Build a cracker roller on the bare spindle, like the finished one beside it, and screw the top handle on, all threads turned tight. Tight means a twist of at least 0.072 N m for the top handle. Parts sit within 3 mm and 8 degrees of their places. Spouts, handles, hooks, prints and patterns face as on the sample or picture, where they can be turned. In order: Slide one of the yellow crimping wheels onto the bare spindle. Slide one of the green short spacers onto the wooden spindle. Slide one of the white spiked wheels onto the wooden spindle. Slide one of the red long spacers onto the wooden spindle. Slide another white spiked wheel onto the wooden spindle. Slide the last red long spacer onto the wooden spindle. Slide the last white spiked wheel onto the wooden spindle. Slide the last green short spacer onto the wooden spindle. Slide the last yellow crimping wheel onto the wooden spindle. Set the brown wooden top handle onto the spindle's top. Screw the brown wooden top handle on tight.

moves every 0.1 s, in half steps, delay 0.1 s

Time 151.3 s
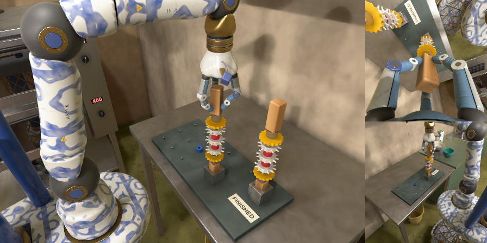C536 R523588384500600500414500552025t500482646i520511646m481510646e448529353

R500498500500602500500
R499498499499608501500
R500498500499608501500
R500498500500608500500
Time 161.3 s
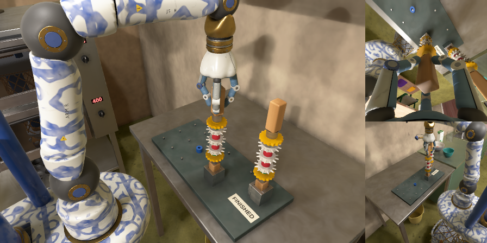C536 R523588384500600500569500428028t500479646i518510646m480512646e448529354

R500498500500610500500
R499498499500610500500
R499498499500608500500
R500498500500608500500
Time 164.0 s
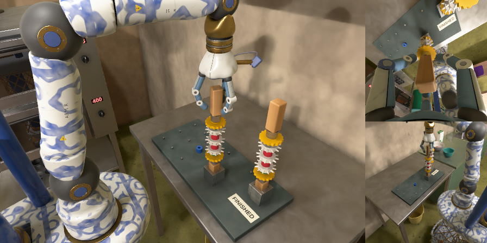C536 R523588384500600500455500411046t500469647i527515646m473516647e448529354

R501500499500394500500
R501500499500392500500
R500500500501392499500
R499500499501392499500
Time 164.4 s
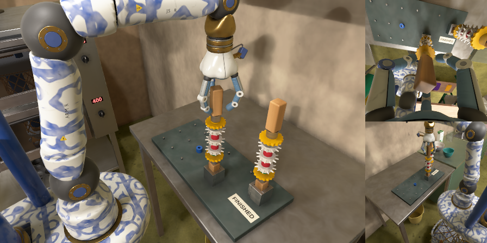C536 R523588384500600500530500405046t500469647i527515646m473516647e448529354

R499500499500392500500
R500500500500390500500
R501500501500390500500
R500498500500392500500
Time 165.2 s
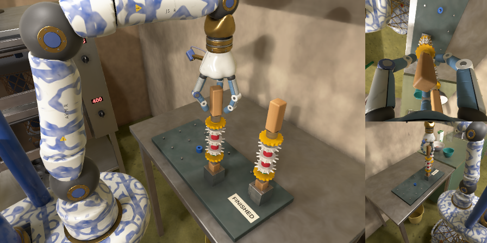C536 R523588384500600500593500537046t500469647i527515646m473516647e448529354

R500500500500392500500
R500500500500390500500
R500500500500390500500
R500500500500392500500
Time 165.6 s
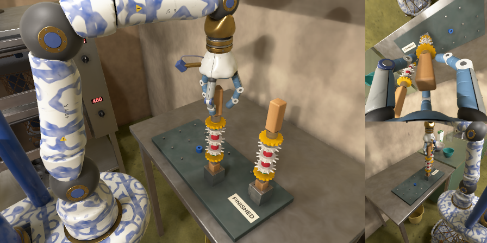C536 R523588384500600500536500593046t500469647i527515646m473516647e448529354

R500500500500392500500
R500498500501392499500
R500498500501392499500
R499500499500392500500
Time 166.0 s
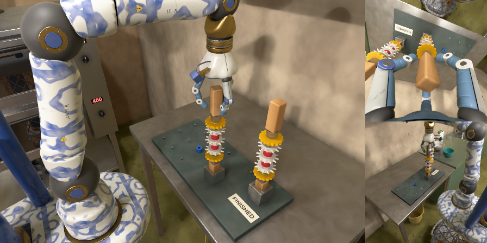C536 R523588384500600500456500590046t500469647i527515646m473516647e448529353

R500500500500400500500
R500500500500418500500
R500500500500444500500
hold
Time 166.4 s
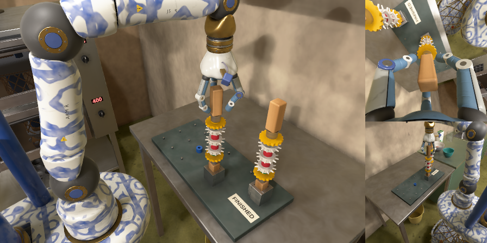C536 R523588384500600500407500538046t500469647i527515646m473516647e448529353

R500500500501494499500
hold
hold
Rt500506500i495497500m505497500
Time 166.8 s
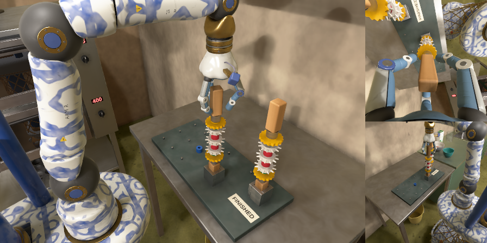C536 R523588384500600501404500527046t500469647i527515646m473516647e448529353

Rt500511500i491495500m510494500
Rt500512500i490494500m510493500
Rt500511500i489494500m510493500
Rt500502498i496497498m503498498
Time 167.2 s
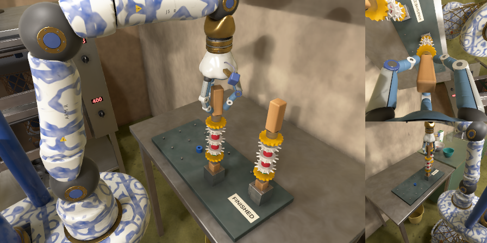C536 R523588384500600501404500527030t500478647i521513647m481511647e448529353

Rt500507495i490493493m509495494
Rt500512493i484489490m514492491
Rt500509496i489493494m509495495
R500498500500510500500
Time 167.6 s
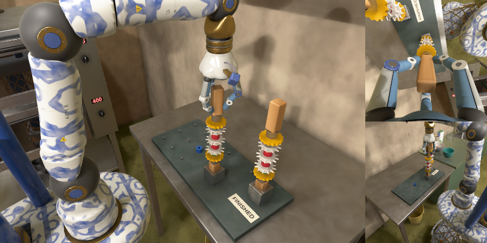C536 R523588384500600501404500527027t500478646i520512646m482510646e448529353

R500498500500528500500m508496496
R500498500500546500500
R500498500499564501500
R500498500499582501500i489492494m509495495
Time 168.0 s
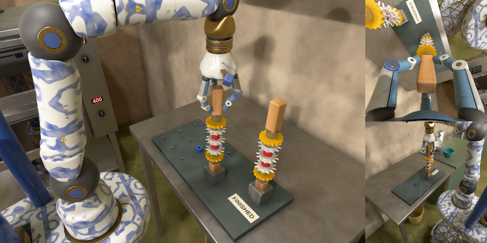C536 R523588384500600500411500545028t500478646i520512646m482511646e448529353

R500498500500598500500t500510495i487491493m511494494
R499498499500606500500t500511495i486490493m513493494
R500498500500608500500t500512495i485489492m513493493
R500498500500608500500
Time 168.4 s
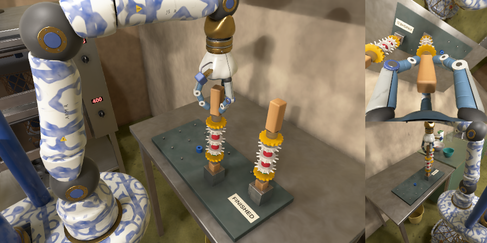C536 R523588384500600500461500592027t500479646i520512646m483510646e448529353

R500498500500608500500
R500498500500608500500
R500498500500608500500
R500498500501608501500
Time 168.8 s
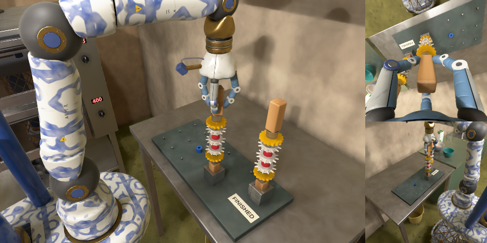C536 R523589384500600500541500591027t500479646i520511646m483510646e448529353

R500498500501608501500
R500498500500608500500
R500498500500608500500
R499498499500608500500
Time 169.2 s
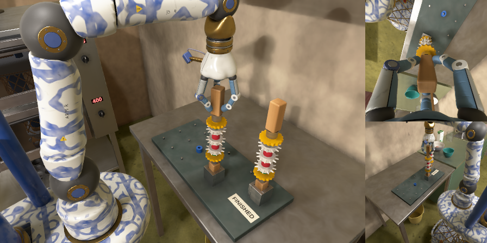C536 R523589384500600500595500532027t500479646i520511646m483510645e448529354

R499498499500608500500
R500498500500608500500
R501498499500610500500
R501498499500602500500m511493495
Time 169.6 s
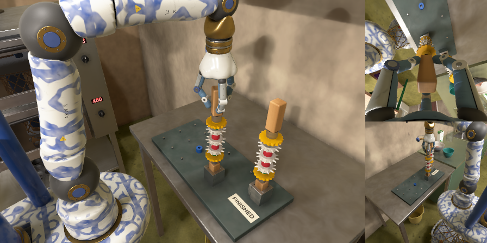C536 R523589384500600500588500453027t500479646i520511646m483510645e447529354

R500498500500590500500
R499498501500576500500
R500498500500562500500
R499498499500550500500
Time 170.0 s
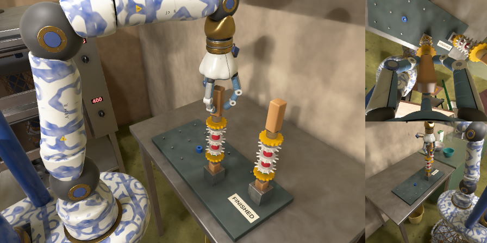C536 R523589384500600500538500408027t500479646i520511646m483510646e448529354

R500498500500538500500t500510496i487490493m509494496
R500498500500530500500t500508497i489492495m506496497
R500498500500528500500
R500498500500530500500
